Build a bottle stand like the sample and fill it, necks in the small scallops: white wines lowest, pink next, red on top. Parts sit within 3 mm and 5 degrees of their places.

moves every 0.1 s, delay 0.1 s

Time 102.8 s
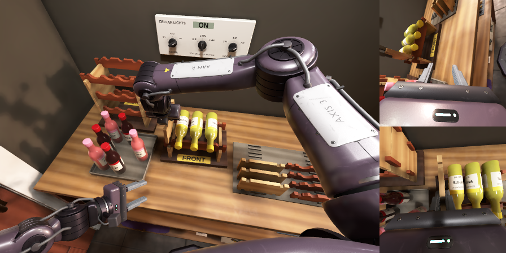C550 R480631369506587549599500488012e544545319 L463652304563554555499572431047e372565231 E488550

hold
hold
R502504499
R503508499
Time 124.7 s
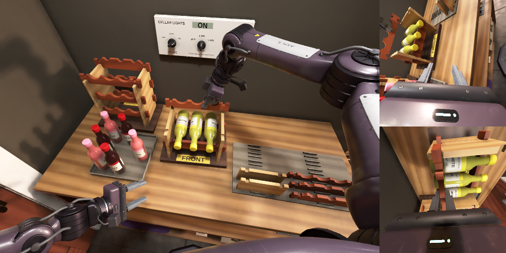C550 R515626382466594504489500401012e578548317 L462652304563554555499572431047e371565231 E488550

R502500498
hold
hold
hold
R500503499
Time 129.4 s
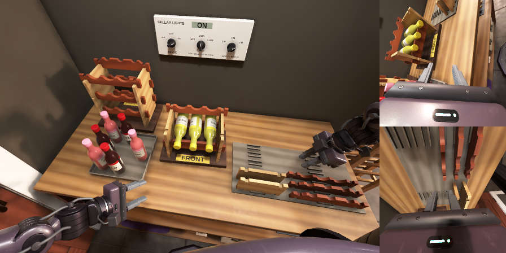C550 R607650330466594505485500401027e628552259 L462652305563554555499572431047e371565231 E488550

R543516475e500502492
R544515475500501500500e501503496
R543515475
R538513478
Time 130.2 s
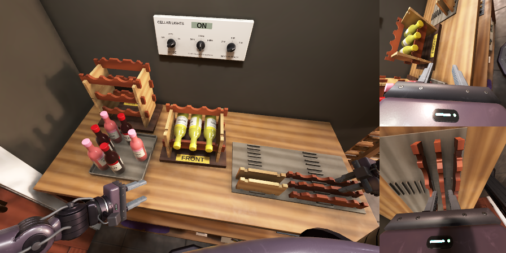C550 R640662312466594506484500401027e628552255 L462652305563554555499572431047e371565231 E488550

R499499499
hold
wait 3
R497499500
hold
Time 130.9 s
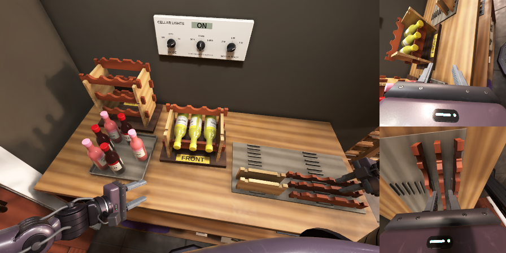C550 R640662312466594506483500401027e629552256 L462652305563554555499572431047e371565231 E488550

hold
hold
R499511499
R499524499
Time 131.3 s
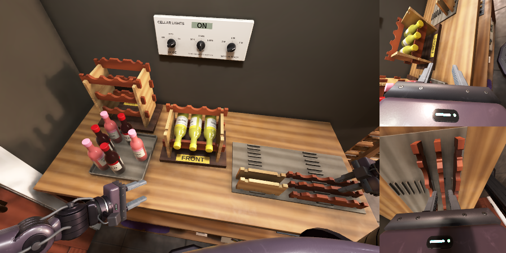C550 R640662312466594505483500401027e629552256 L462652305563554555499572431047e371565231 E488550

R499528499
R500524499
R500514498
hold
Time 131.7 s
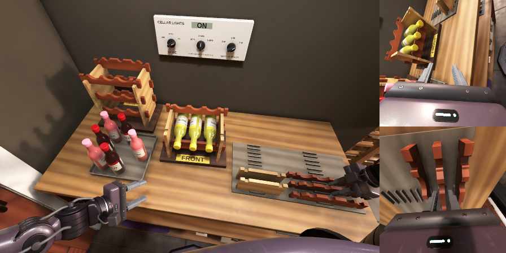C550 R639672312466594505484499401027e627555263 L462652305563554555499572431047e371565231 E488550

hold
R499498499501501499473
hold
R499499500500500500500
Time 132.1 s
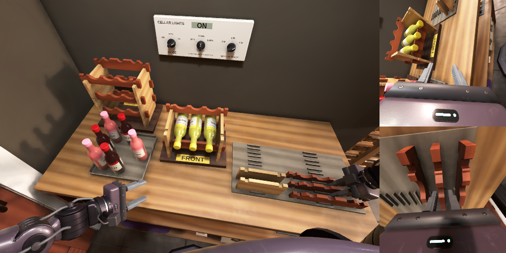C550 R640675312466594506483500401027e627555263 L462652305563554555499572431047e371565231 E488550

hold
hold
hold
hold
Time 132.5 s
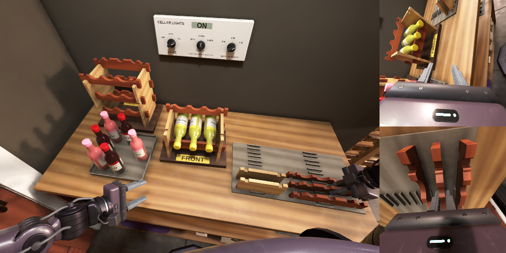C550 R640675312466594506483500401012e627555263 L462652305563554555499572431047e371565231 E488550

hold
hold
hold
R500489499
R499478499
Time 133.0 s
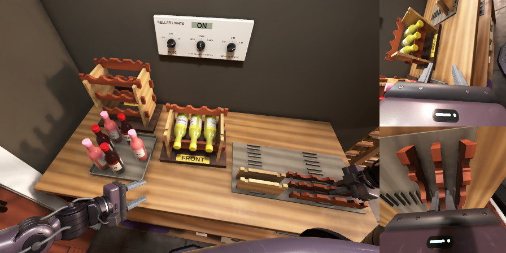C550 R640674312466594506483500401011e627555263 L462652305563554555499572431047e371565231 E488550

R496466500
R492457501
R484454503500499501500
R475456507
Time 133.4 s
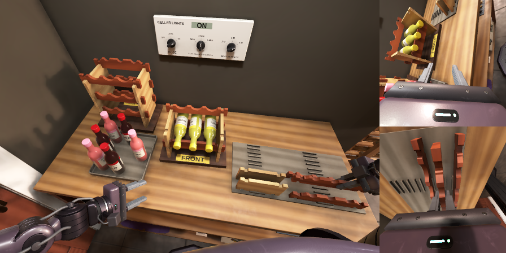C550 R637659313467594506483501401011e629552254 L462652305563554555499572431047e371565231 E488550

R466462510
R459469511
R455475511500499500500
R453479512
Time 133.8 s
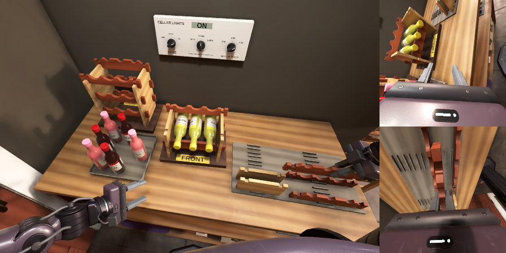C550 R622643317466594506484500401011e629550246 L462652305563554555499572431047e371565232 E488550

R452482512
R451484512500499501500e499506510
R451485513
R451486513500499500500
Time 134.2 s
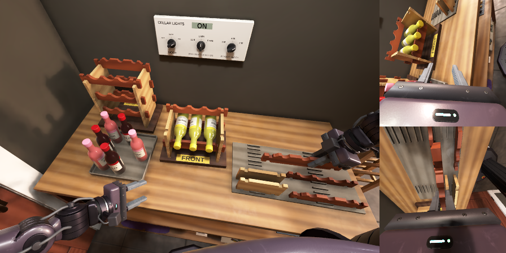C550 R601636323466594506485500401011e629551247 L462652305563554555499572431047e371566232 E488550

R451488512
R450488512500499500500
R450488512
R450488513500499501500
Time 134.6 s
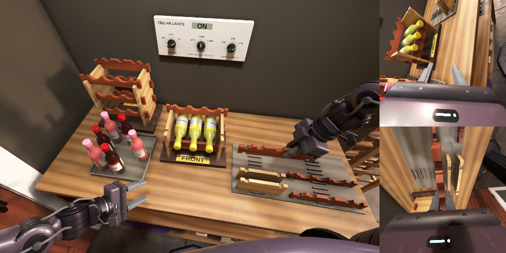C550 R580631329467594505486500401011e629552256 L462652305563554555499572431047e371565232 E488550

R450489513
R450490513
R451491513500499500500
R451492514
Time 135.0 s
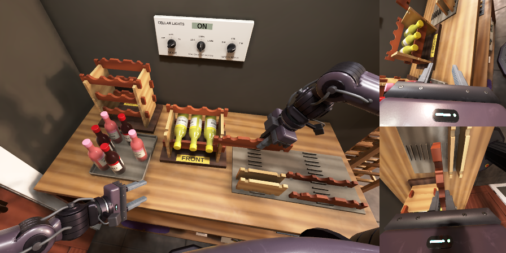C550 R558627335466594504487500401011e625552271 L462652305563554555499572431047e371565232 E488550

R450493515
R451495515
R451496516e471498539
R451498517e468496539
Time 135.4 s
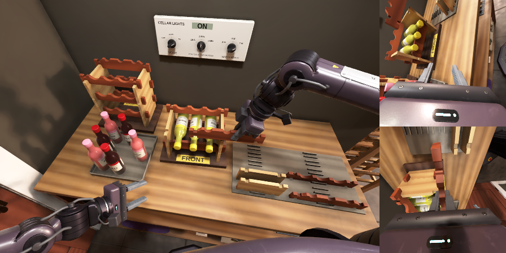C550 R536625342466594503488499401011e616552289 L462652305563554555499572431047e371565231 E488550

R452500518501499500500
R455502516
R464503512
R476504508
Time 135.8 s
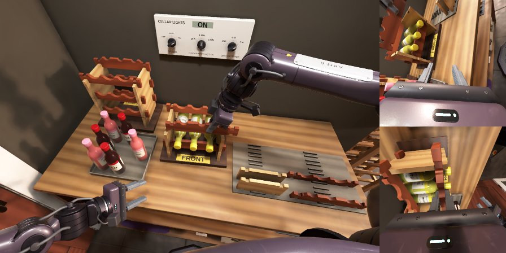C550 R516625350467594503489500401011e601550304 L462651304563554555499572431047e371565230 E488550

R488502503
R498500500
hold
hold
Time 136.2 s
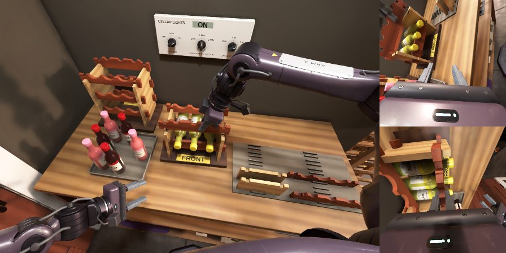C550 R511626352467594504488500401011e596551308 L462651304563554555499572431047e371565231 E488550

hold
hold
hold
hold
R502499498
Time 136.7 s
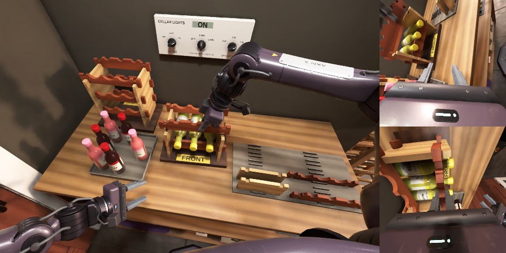C550 R511626352467594504489500401011e596551308 L462651304563554555499572431047e371565231 E488550

hold
hold
hold
R501504499500500501500
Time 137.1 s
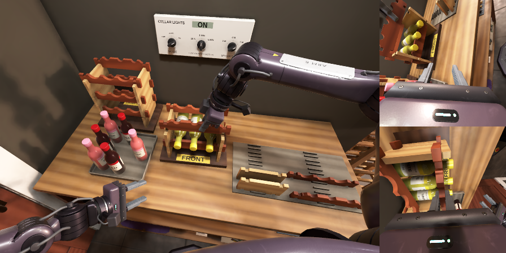C550 R511626352466594504489500401011e596551308 L462651304563554555499572431047e371565231 E488550

R501507499
R502509499
R501508499
R500507499
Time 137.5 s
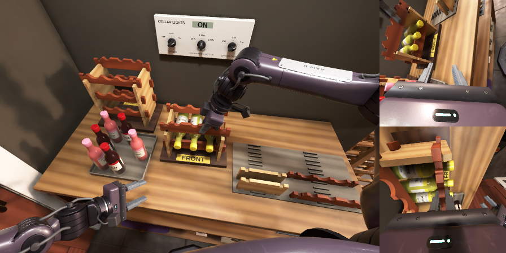C550 R512629352466594504489500401011e596553308 L462651304563554555499572431047e371565231 E488550

R500506499
R501507499
R501507499
hold
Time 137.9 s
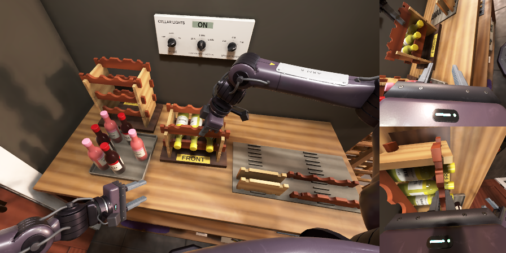C550 R512633352466594504489500401011e596554308 L462651304563554555499572431047e371565231 E488550

hold
R500500499500500500515
hold
hold
hold
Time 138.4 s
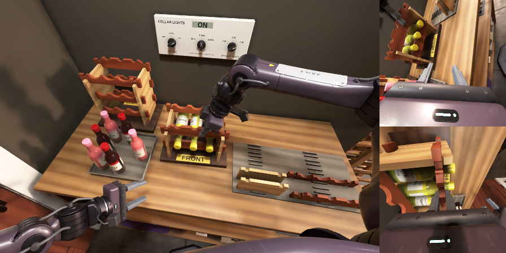C550 R512633352466594504489500401021e596554308 L462651304563554555499572431047e371565231 E488550

hold
hold
R501497498 L500498500499500500500
R501488499 L498494508495500501500
R501478499 L496488518492499503500
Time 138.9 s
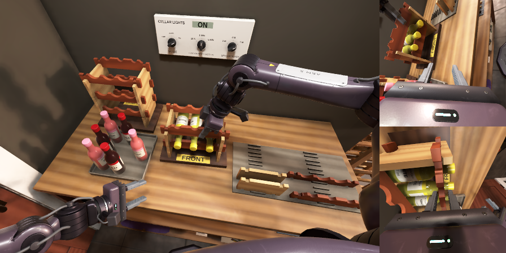C550 R512632352466594504489500401026e596554308 L462651305563555554499571429047e371565231 E488550

R503474500 L493482527488498504500
R508477501500500499500 L490477532484497505500
R521483504499500496500 L489475535483497506500e506482534
R535490507498501493497e504483497 L489476536483497506500
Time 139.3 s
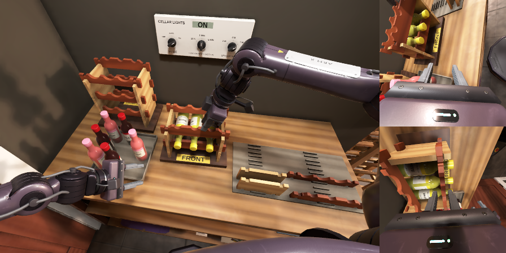C550 R514622352467594504489500401026e597551307 L458642318558569544497555417047e372560237 E488550

R545498510499501491500e506479495 L489477536482497506500
R550504510499501490500e505482495 L489477535482497505500
R551511509498501490500e502487497 L489478534483497505500
R551517509499501490500e501493498 L488481534483497506500
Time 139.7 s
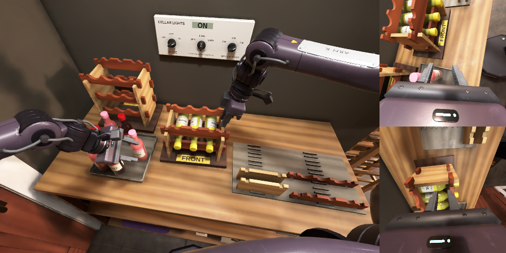C550 R534623357480598502487499401023e600544305 L453633334550582526498531405047e377553254 E488550

R548521509499501490500e498497501 L488485534483497506500
R547523508499501490500e497497502 L488490533483497505500
R546524507499501490500e495501504 L490495526487498504500
R546524506499501490500e496505504 L493496519491498503500
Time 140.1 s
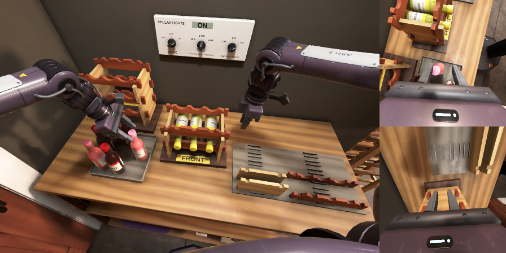C550 R555633361495600500485499401023e601541303 L448627349543590506501506400047e390545273 E488550

R545524505499501491500e495508505 L495498508
R545524505500501491500e494510506
R544525505500501490500e491512508 L498500497500500501500
R541523506499501490500e488513510
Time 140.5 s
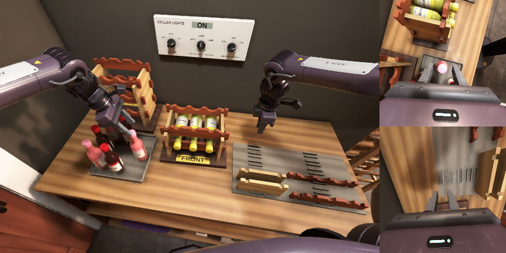C550 R575645364508600498484499401023e600545304 L446627352541591501502500400047e398544280 E488550

R533519505499501492500
R523513503500501495500
R512506500
L499499498
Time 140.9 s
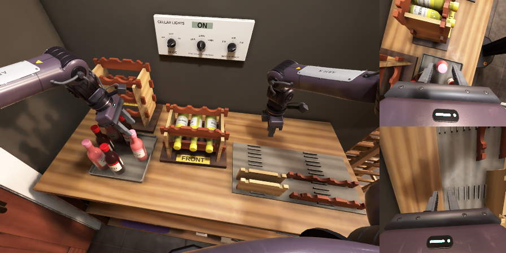C550 R589652366518598496482500402023e598549306 L446627352540591500502500400047e398543280 E488550

hold
hold
hold
hold
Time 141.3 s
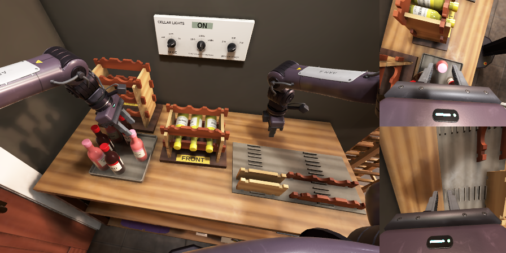C550 R589652366518598497482500402023e598549306 L446627353540591501502500400047e398543280 E488550

R498499499
hold
R498498498
hold
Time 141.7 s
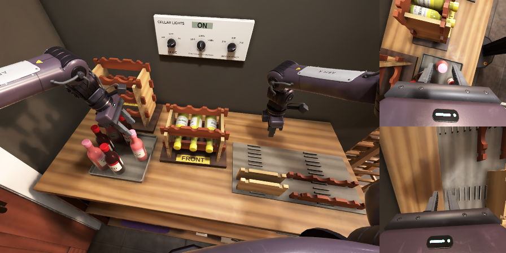C550 R589652366518598497482500402023e598549306 L446627352540591501502500400047e398543280 E488550

hold
hold
L499510498
L499521497
L499524497
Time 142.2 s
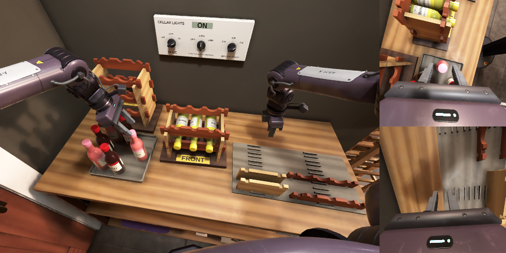C550 R588652366518598497482500402023e598549306 L446628353540591501502500400047e398544280 E488550

R499499499 L499520499
L500512499
L500503498
hold
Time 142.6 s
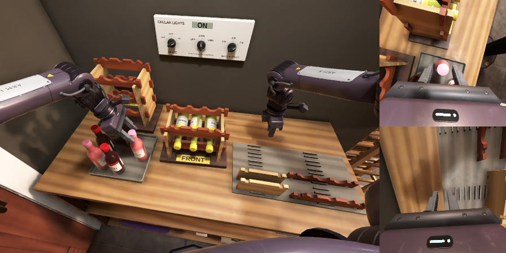C550 R589652366518598497482500402023e598549306 L446637352540591500502500400047e399549281 E488550

L499499498501500500460
L499499498500500500460
L499500498500500499460
L500500499
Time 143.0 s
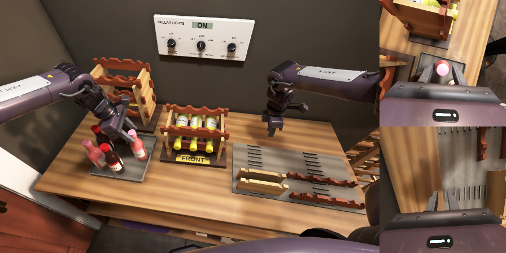C550 R588652366518598497482500402023e598549306 L446637352540591501502500400047e399549281 E488550

L500499498500500500460
hold
hold
hold
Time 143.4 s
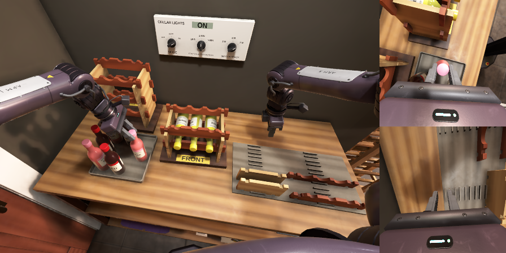C550 R588652366518598497482500402023e598549306 L446637352541591501502500400027e399549281 E488550

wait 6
L499497498
hold
hold
hold
L500487498501500500500
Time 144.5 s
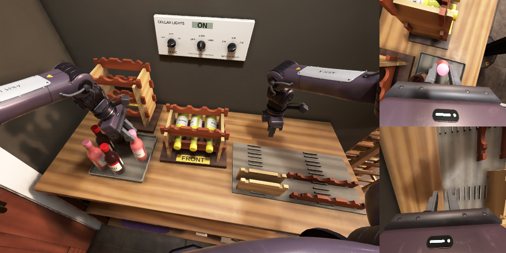C550 R588652366518598497482500402023e598549306 L446637352541591501502500400027e399549281 E488550

L501476497503500500500
L506470496508500500500
L510470494512500500500
L514470494516500499500
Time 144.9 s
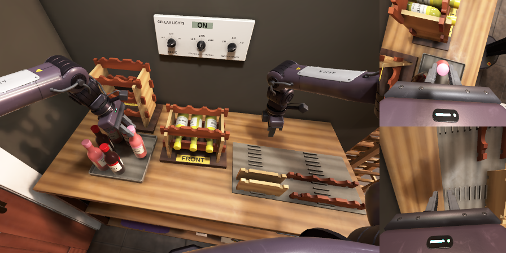C550 R588652366518598497482500402023e598549306 L448629351540591506502506400027e395545277 E488550

L516472494518500499500
L516475494518500500500e485496481
L517475494518500500500
L518476494519500500500
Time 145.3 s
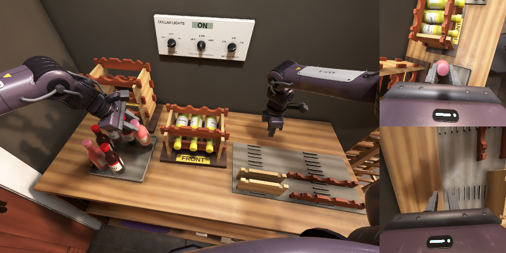C550 R589652366518598497482500402023e598549306 L455617350540587530502532405027e385543267 E488550

L518477494519501500500
L518478493518501500500
L519479493519501500500
L521480494519501499500
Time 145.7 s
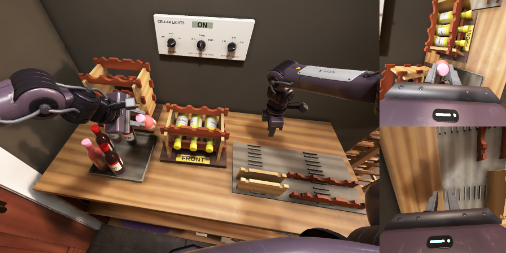C550 R588652366518598497482500402023e598549306 L463608348539575553501557418027e380544260 E488550

L524482494519501499500e499505500
L528486495519501500500e503505507
L532492495519502500500
L537497495519503500500
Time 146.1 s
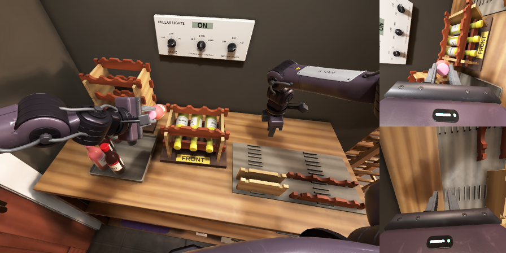C550 R588652367518598497482500402023e598549307 L474601346540557572501578438027e380546259 E488550

L541502496519503499500
Re497501503 L544507497519503499500e524526531
L546512498518504499500e534527537
L548517499518504499500e546531541
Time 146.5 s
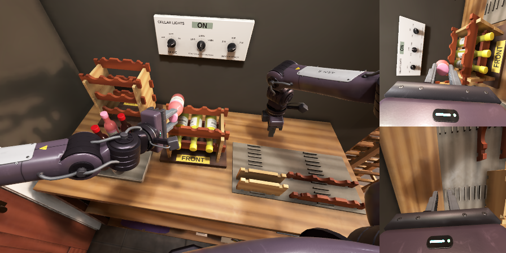C550 R588652367518598497482500402023e598549306 L489601345543537582499591460027e386556269 E488550

L548520500518504498500
L547522500518504498500
L543523499517503498500
L530521498512502499500e537541502
